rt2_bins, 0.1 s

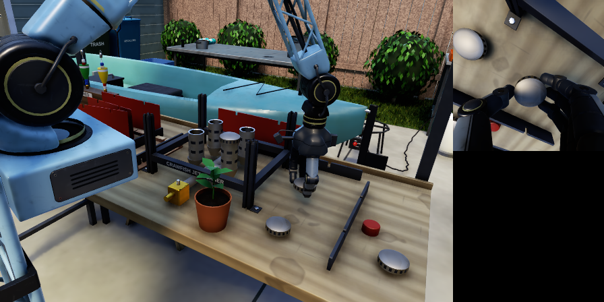R 642 -216 76, 1 0 -100, 75 66 1, 58, tips 0 -38 175, 30 31 178, 0 43 178, -30 32 177. Base. Camera -97 -614 544, 65 63 -42, 71 -71 3

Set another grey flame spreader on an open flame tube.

0 130 141 141 128 128 117 181 128 128 128 128 128 128 128 128 128 128 128 128 128 128 128
